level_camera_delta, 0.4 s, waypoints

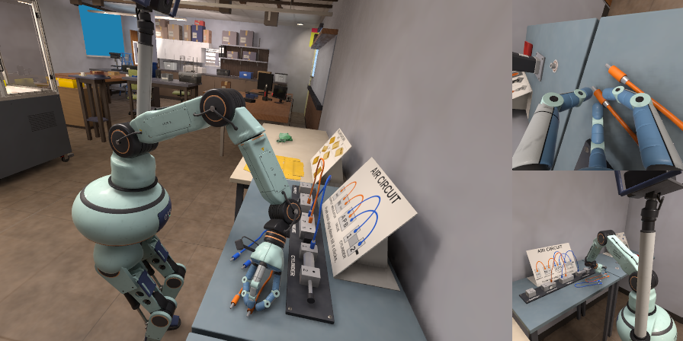R 45 552 426, -31 64 -70, 27 77 58, 18, tips 0 -17 146, 14 9 145, -15 9 145. Base. Camera 572, 4 41 91, 100 -10 0

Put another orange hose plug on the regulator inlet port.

R500505498500499500503t500501501i501501502m499500502
